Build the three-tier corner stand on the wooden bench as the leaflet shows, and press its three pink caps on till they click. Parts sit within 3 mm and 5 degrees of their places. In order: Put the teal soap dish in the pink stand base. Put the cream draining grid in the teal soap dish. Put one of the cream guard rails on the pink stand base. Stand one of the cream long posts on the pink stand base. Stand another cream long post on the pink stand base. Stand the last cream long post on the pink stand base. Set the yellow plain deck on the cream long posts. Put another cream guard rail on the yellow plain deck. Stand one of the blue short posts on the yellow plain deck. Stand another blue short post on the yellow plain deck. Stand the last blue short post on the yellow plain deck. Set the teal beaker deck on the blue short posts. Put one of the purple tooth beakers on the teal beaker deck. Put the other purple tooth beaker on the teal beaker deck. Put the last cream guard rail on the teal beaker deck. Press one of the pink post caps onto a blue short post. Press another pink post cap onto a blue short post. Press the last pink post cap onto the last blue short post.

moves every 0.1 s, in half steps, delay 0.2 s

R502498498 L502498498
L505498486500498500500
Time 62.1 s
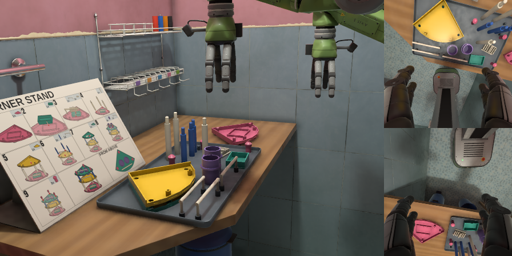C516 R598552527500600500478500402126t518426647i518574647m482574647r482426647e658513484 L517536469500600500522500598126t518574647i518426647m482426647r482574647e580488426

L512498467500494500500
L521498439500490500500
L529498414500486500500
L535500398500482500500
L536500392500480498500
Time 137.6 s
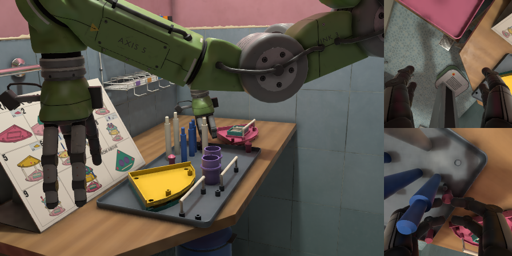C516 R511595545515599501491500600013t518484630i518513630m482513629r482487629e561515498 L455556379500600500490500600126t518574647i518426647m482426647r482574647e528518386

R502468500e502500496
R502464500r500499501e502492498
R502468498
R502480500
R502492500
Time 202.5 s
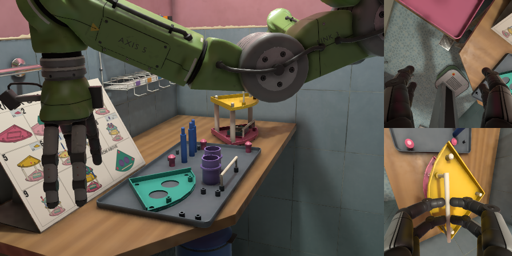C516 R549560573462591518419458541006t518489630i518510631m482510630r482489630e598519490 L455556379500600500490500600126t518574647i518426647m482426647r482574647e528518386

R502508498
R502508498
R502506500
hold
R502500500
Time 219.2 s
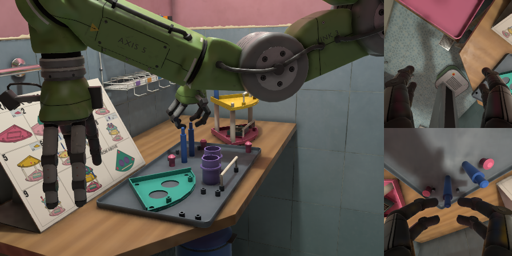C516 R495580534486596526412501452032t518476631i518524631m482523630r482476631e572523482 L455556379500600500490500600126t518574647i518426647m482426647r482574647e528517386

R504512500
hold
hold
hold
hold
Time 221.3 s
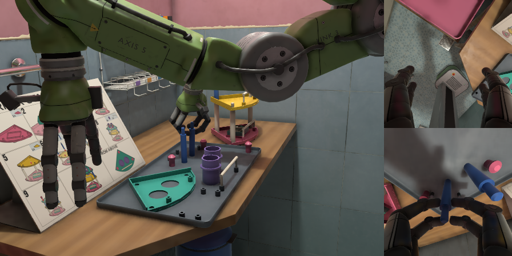C516 R495585534486596526412500452014t518482630i518512630m482508628r482489627e572525482 L455556379500600500490500600126t518574647i518426647m482426647r482574647e528517386

R504464500i500491497m500499501r500501501
R502460500t500505498i500493497m500501501r500500501
R502468500t500504498i500494497m500502501r500498501
Rt500503499i500495498m500503501r500497501
Rt500502499i500496498m500503501
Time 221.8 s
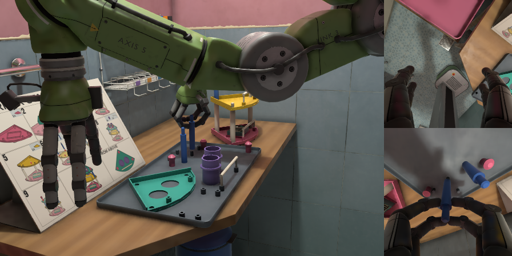C516 R495578534486595526412500452013t518483631i518512631m482506628r482492628e572523482 L455556379500600500490500600126t518574647i518426647m482426647r482574647e528517386

R502498500i500497498m500503501r500497501
Rt500502499m500502501r500498501
R504490500i500497499m500502502r500498502
R504478502i500497499
R511462509m500501500r500499500
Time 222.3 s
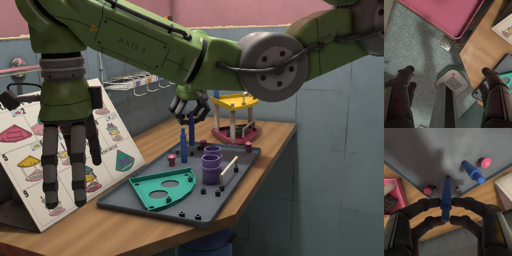C516 R495576534486596526412500452014t518482631i518513631m482510629r482488629e572522482 L455556379500600500490500600126t518574647i518426647m482426647r482574647e528517386

R519450521500502500500
R532436534
R541428546500504500500i500495498m500499500r500501500
R549426553500504498500t500503499i500494497m500498500r500502500e509478524
R553428559500504498500m500497499r500502499e507478528
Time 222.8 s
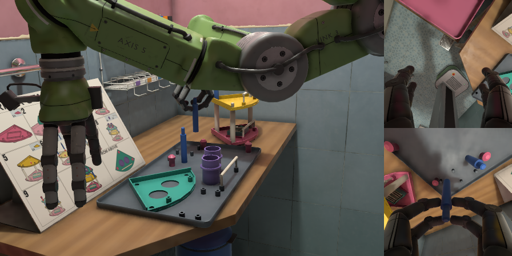C516 R499564539486595526412500453015t518482631i518513631m482511629r482487629e573519483 L455556379500600500490500600126t518574647i518426647m482426647r482574647e528517386

R558434565500504498500m500498499e510476532
R562442571500504498500e508476534
R566452575500504498500i500496498m500501501r500500501
R568462578500506498500r500499501
R570472580t500502499
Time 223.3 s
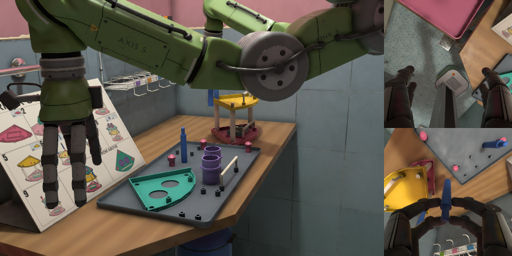C516 R513548556488596527410501456014t518482631i518512631m482508629r482489629e575513490 L455556379500600500490500600126t518574647i518426647m482426647r482574647e528517386

R570478580500504500500i500497498m500501500r500499500
R570484580500506500500m500502500r500499500
R570490580502506498500i500497499
R573496582502504498500
R572500580502504498500i500496498m500499500
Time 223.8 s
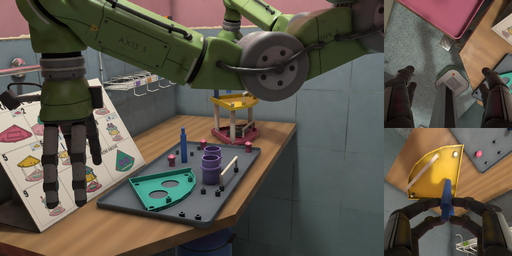C516 R531542577489596526408501460015t518482631i518513631m482510630r482488630e579509500 L455556379500600500490500600126t518574647i518426647m482426647r482574647e528517386

R568500576502506500500t500503499r500501500
R562500569
R553502559502504500500i500495498
R545506548
R530512532i500496498
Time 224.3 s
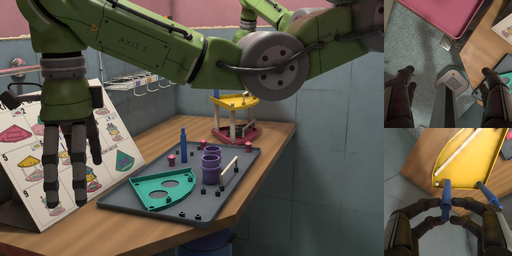C516 R548542597491596527407502463014t518482631i518513631m482510630r482488630e584505512 L455556379500600500490500600126t518574647i518426647m482426647r482574647e528517386

R515518515502502500500t500502499m500501500r500499500
R506516504i500497498
R502508498
Ri500497499
Ri500496498
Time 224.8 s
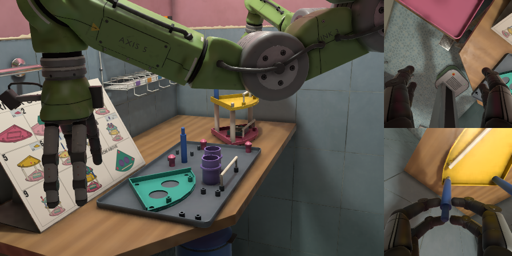C516 R553546603492596528406502465015t518482631i518513631m482510630r482488630e586505517 L455556379500600500490500600126t518574647i518426647m482426647r482574647e528517386

Rm500499500r500501500
hold
Rt500503499
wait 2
R498500496500500498500t500502499r500499500
R496502494502500496500m500501500
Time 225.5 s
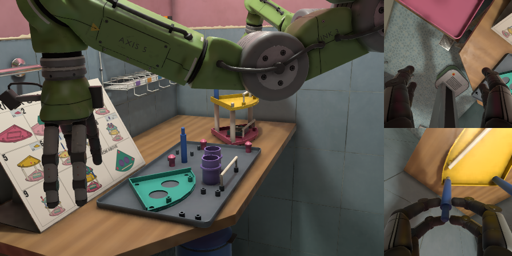C516 R553546603492596528406502465014t518482631i518513631m482510630r482488630e586506516 L455556379500600500490500600126t518574647i518426647m482426647r482574647e528517386

R498504496i500497499
R500506498
R502506498
R502510498i500496498
R502518498m500499500
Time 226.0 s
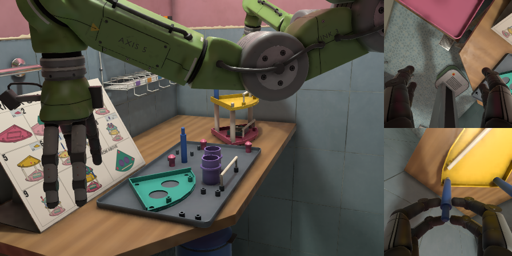C516 R552547603493596529406504465015t518482631i518513631m482510630r482487630e585506516 L455556379500600500490500600126t518574647i518426647m482426647r482574647e528517386

R500524498
R500518498r500501500
R502510498
hold
hold
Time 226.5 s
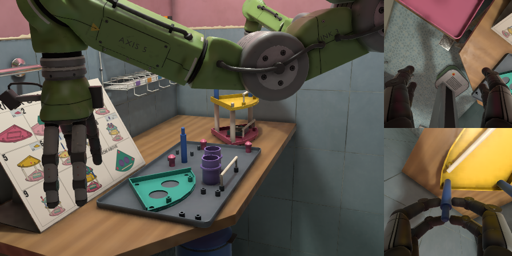C516 R552552603493596528406504465015t518482631i518513631m482510630r482488630e585509515 L455556379500600500490500600126t518574647i518426647m482426647r482574647e528517386

Rm500501500r500499500
hold
Ri500497499
Rt500501500i500499500m500499500r500501500
Rt500499500i500501500m500499500r500501500
Rt500498500i500501500m500501500r500499500
Rt500498500i500502500m500503500r500497500
Rt500497500i500503500m500504500r500496500
Rt500495499i500507499m500508500r500493500
Rt500494500i500509499m500512500r500491500
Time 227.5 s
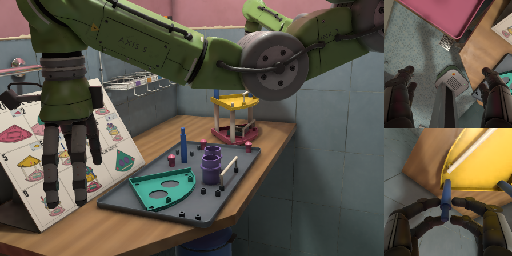C516 R553552603493596528406504465018t518480631i518514631m482511630r482486630e586509515 L455556379500600500490500600126t518574647i518426647m482426647r482574647e528517386

Rt500497500m500510501r500492501
Rm500507501
hold
Rt500501499
R500496498
R500486498
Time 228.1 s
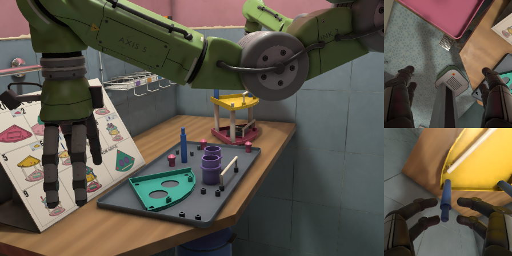C516 R553552603493596529406504465033t518475631i518524631m482523631r482477630e586509515 L455556379500600500490500600126t518574647i518426647m482426647r482574647e528517386

R500470498
R498452492500498500500
R491442482500494500500
R476444467500490500500
R463454450500486500500
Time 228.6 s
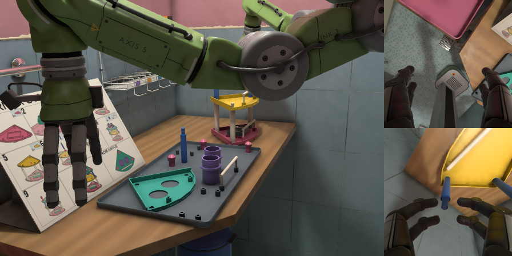C516 R552546602493596529407504464032t518476630i518524631m482524631r482477630e585507515 L455556379500600500490500600126t518574647i518426647m482426647r482574647e528517386

R452468432498484500500
R442482421498480502500e486510459
R435498415498478502500e486518455
R435508413498478500500e486520455
R435518413498478500500e488520455
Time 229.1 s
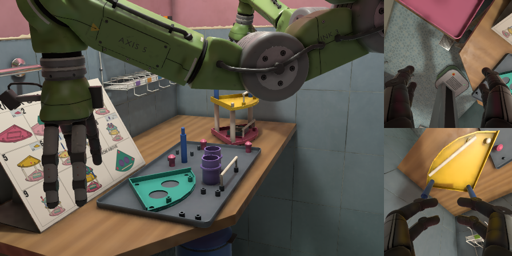C516 R540537587488595528413504451032t518476630i518524631m482524631r482477630e583505508 L455556379500600500490500600126t518574647i518426647m482426647r482574647e528517386

R435524415498478502500
R437532417498478502500
R439534417498478502500
R440538419498478500500
R440538419498478502500
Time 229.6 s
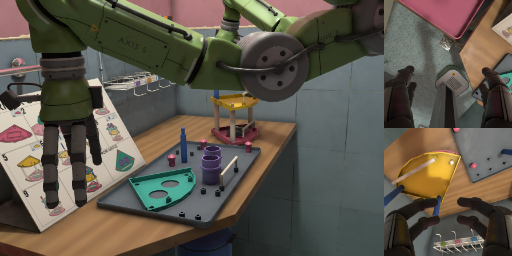C516 R523543565483595525424503435032t518476630i518524631m482524631r482477630e580511496 L455556379500600500490500600126t518574647i518426647m482426647r482574647e528517386

R440542421498478502500
R442542421498480502500
R442544423498480502500
R442544423498480502500
R442546423498478502500
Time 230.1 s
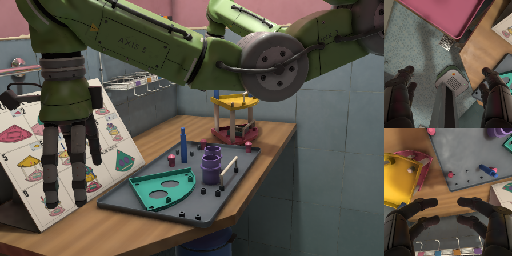C516 R507553544478595520437502422032t518476630i518524631m482524631r482477630e578517487 L455556379500600500490500600126t518574647i518426647m482426647r482574647e528517386

R444544425498478502500
R448540431498480502500
R455538436498484502500
R463534448498486502500
R470530460498488502500
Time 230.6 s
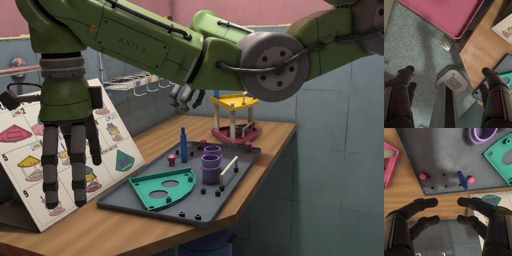C516 R492565525474596515452501412032t518476630i518524631m482524631r482477630e575521481 L455556379500600500490500600126t518574647i518426647m482426647r482574647e528517386

R483526475
R495524488
R500512498
R502504500
hold
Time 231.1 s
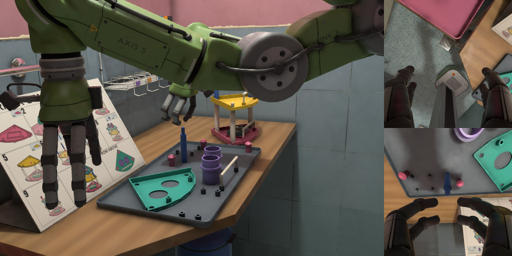C516 R486572518473596512458500409032t518476630i518524631m482524631r482477630e573523479 L455556379500600500490500600126t518574647i518426647m482426647r482574647e528517386

hold
hold
hold
R504498502
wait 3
R504508500502498500500
R504520498
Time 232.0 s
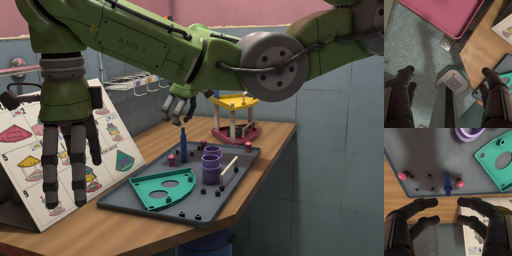C516 R486573518473595512458500409032t518476630i518524631m482524631r482477630e573524479 L455556379500600500490500600126t518574647i518426647m482426647r482574647e528517386

R504532498
R504536500
R502538500
R502536500500500500500
R502530500
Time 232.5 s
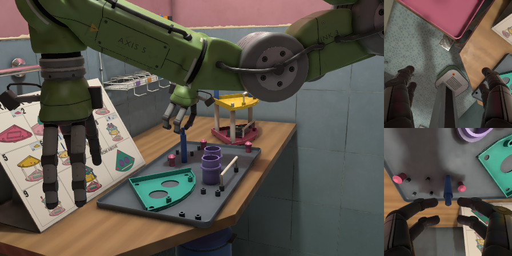C516 R487579518473595513459500409032t518476630i518524631m482524631r482477630e574526478 L455556379500600500490500600126t518574647i518426647m482426647r482574647e528517386

R504522500
R502510500
hold
hold
hold
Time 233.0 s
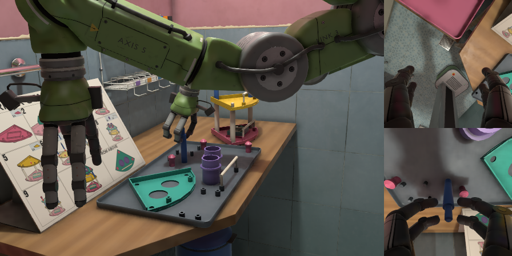C516 R486585518473596513459500409032t518476630i518524631m482524631r482477630e574528478 L455556379500600500490500600126t518574647i518426647m482426647r482574647e528517386

Rt500506500i500495500m500494500r500505500
Rt500511500i500490500m500490500r500510500
Rt500502500i500497499m500497499r500503499
Rt500499500i500499500m500499500r500501500
Rt500501500i500496500m500496500r500504500
Rt500502500m500496500r500504500
Rt500504500m500495500
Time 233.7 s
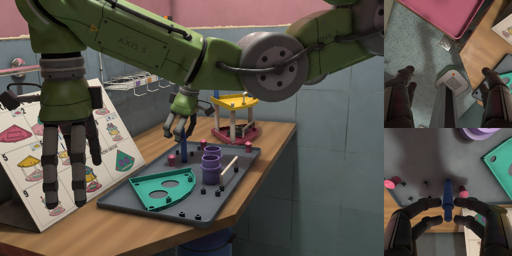C516 R486585518473595513459500409022t518481630i518519630m482518630r482482630e574528478 L455556379500600500490500600126t518574647i518426647m482426647r482574647e528517386

Rt500499500i500499500m500499500r500501500
R504500500t500502499i500497498m500497499r500503499
Rt500504498i500494497m500495497r500506497
Rt500505497i500493496m500493496r500507496
R502498500m500495497
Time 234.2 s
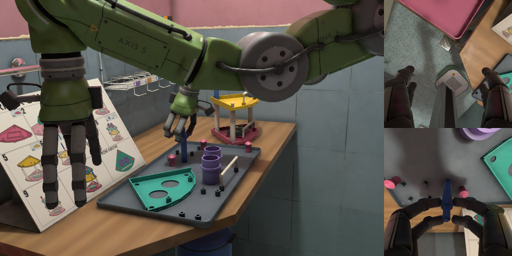C516 R486585518473595513459500409016t518483631i518515631m482514630r482486630e574528478 L455556379500600500490500600126t518574647i518426647m482426647r482574647e528517386

R502496500t500506497i500492496m500495498r500505498
R502492500t500506498i500492497m500497500r500503500
R502484500m500498500
R502472500t500504499i500493498m500500501r500500501
R502462500t500503499i500494498m500502501r500498501
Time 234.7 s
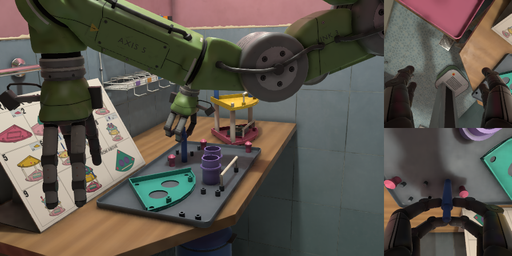C516 R487585518473595513459500409014t518484630i518514630m482507627r482493627e574528478 L455556379500600500490500600126t518574647i518426647m482426647r482574647e528517386

R502458500t500502499i500496498m500503501r500497501
R502468500t500502499i500496498m500503501r500497501
R502484500i500497498m500503501r500497501
Rt500502499i500498499r500497501
Rm500502501r500498501
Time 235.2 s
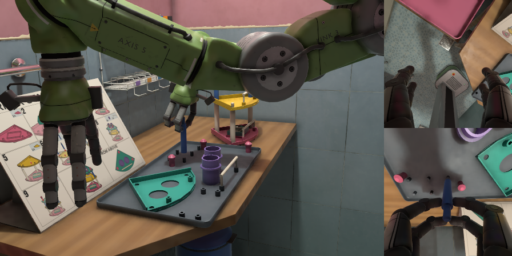C516 R487577518473595513459501409014t518484631i518514631m482509629r482491628e574525478 L455556379500600500490500600126t518574647i518426647m482426647r482574647e528517386

Rt500501499r500498501
R506492502r500499501
R510478507500502500500t500502499i500496498m500499500r500501500
R521464517500506500500t500503499i500495498r500502499
R534454528500510500500i500494498m500497499r500503499
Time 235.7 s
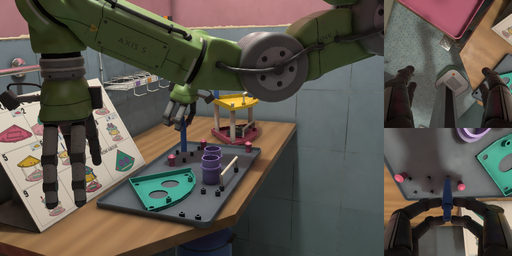C516 R487576518473595513459500409015t518484630i518515631m482512630r482488630e574525478 L455556379500600500490500600126t518574647i518426647m482426647r482574647e528517386

R546444540500514500500m500498499e513490509
R555434547500516498500i500495498e517486513
R561430553500518498500i500496498m500501500r500499500e513482515
R563430557500520498500i500497499
R565432559500520498500t500502499m500502501r500498501
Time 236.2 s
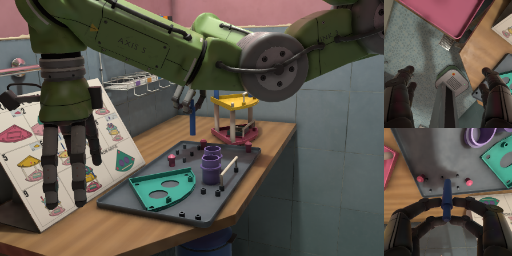C516 R495564526474595515451501413014t518484631i518514631m482509629r482491629e577522480 L455556379500600500490500600126t518574647i518426647m482426647r482574647e528517386

R567434560500522498500i500498499r500498501
R569440562500522498500m500502501
R572448566500522498500
R572462564500522498500
R567480560500520498500
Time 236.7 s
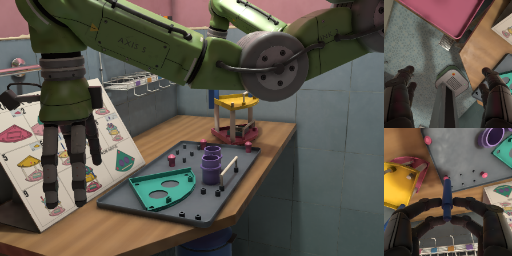C516 R512547541478596519436501423015t518484631i518515631m482511630r482489630e581516484 L455556379500600500490500600126t518574647i518426647m482426647r482574647e528517386

R559494551502518498500i500496498m500499500r500501500
R548502541502514498500
R534512528500510498500
R517522515
R506520504
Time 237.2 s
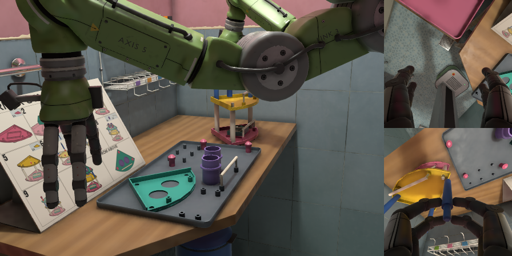C516 R528542556482596523424502435015t518484631i518515631m482511630r482489630e585513488 L455556379500600500490500600126t518574647i518426647m482426647r482574647e528517386

R504510500502500500500
hold
hold
hold
hold
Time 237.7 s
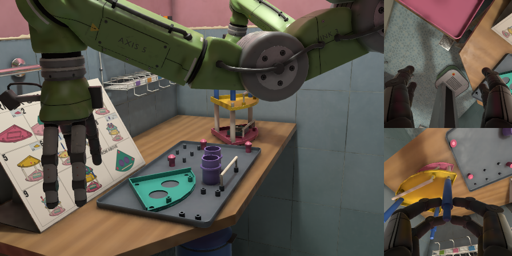C516 R530546558483596523423502437015t518484631i518515631m482511630r482489630e586515489 L455556379500600500490500600126t518574647i518426647m482426647r482574647e528517386

R500502498
R500504496
R500506496
R502506498
R502508498
R502512498
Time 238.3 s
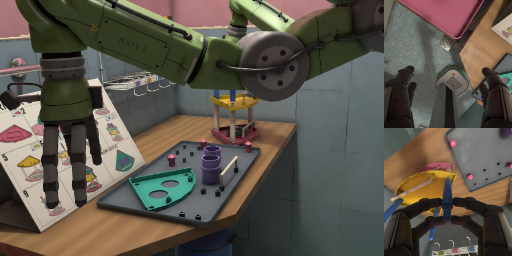C516 R529547558483596523423502437015t518484631i518515631m482511630r482489630e586516488 L455556379500600500490500600126t518574647i518426647m482426647r482574647e528517386

R502520500
R502524500
R502518500
R502510498
hold
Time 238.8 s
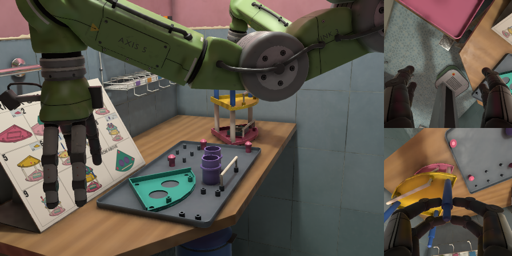C516 R529551558484596523423502437015t518484631i518515631m482511630r482489630e586518488 L455556379500600500490500600126t518574647i518426647m482426647r482574647e528517386

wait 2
Rt500501500i500498499
Rt500500499i500499500
Rt500499500i500501500m500501500r500499500
R502500500t500498500i500502500m500502500r500498500
Rt500498500i500503500m500503500r500497500
Rt500497500i500503500m500504500r500496500
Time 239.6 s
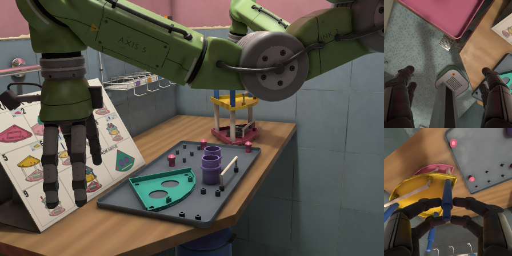C516 R529552557483596523423502437017t518483631i518515631m482511630r482489630e587518487 L455556379500600500490500600126t518574647i518426647m482426647r482574647e528517386

Rt500492500i500508500m500511501r500489501
Rt500495500
hold
Rm500504500r500496500
hold
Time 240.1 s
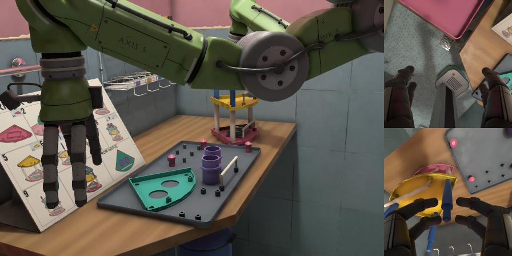C516 R529553558483596523423502437031t518476631i518523631m482521631r482479631e587518487 L455556379500600500490500600126t518574647i518426647m482426647r482574647e528517386

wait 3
R502490498
R502478498
R500460496498498500500
R495444490498494500500
R485434477498488498500
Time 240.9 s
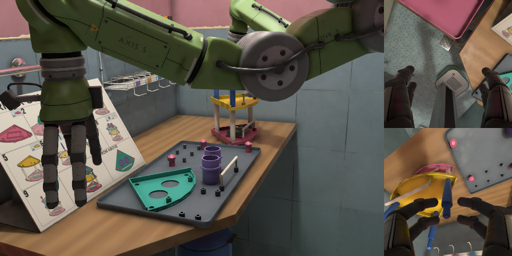C516 R529551557483596523423502437032t518476631i518524631m482524631r482476631e586518487 L455556379500600500490500600126t518574647i518426647m482426647r482574647e528517386

R470432460496480496500e476468507
R455442442494470496500e468474504
R446454431494466494500
R442478423494464492500
R440500419494462492500
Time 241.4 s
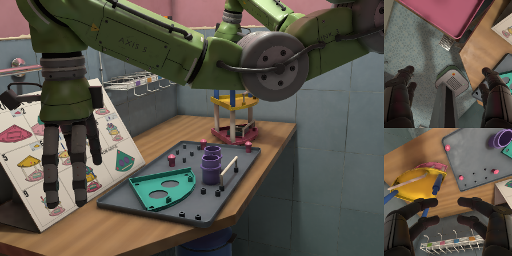C516 R525537551482596520430502429032t518476631i518524631m482524631r482476630e582510489 L455556379500600500490500600126t518574647i518426647m482426647r482574647e528517386

R440522421494462494500
R440538423496462494500
R442554425496464494500
R444560427496466494500
R448568431496466494500
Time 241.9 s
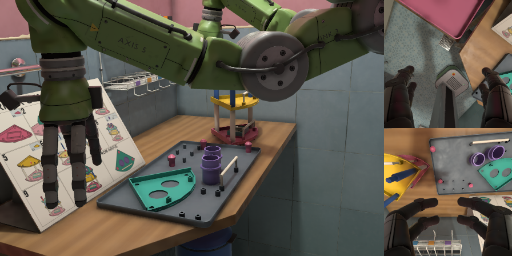C516 R507537529484598509460502408032t518476631i518524631m482524631r482476630e575508485 L455556379500600500490500600126t518574647i518426647m482426647r482574647e528517386

R450572435498466494500
R453576438500468494500
R455576438500470494500
R455578438498470494500
R455578440500468496500
